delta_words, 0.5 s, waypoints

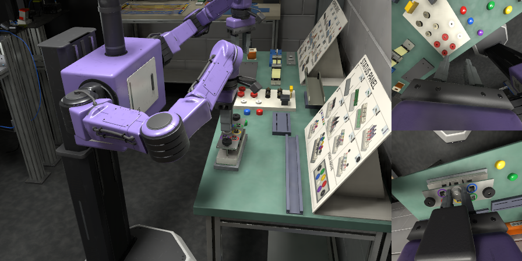R 68 575 1051, 1 100 0, 25 0 97, 23. L 141 470 1404, 0 100 0, -85 0 -52, 36. Camera 672, -2 49 87, 100 4 0

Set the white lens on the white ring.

R down 7 close 11 L right 0
